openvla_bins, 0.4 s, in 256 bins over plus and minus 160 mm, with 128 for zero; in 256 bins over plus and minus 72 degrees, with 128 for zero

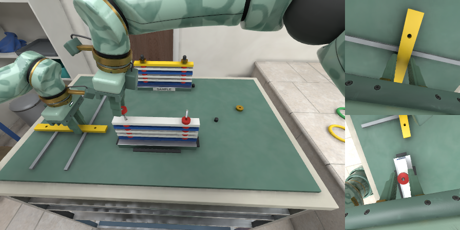R -139 -20 382, -19 66 73, 4 -74 68, 24. L -315 40 502, 0 68 73, -3 73 -68, 24. Base. Head -4 46. Camera 426, 0 -69 -73

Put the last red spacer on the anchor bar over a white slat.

128 137 138 128 128 128 41 128 128 128 128 128 128 35 128 128 128 128 128
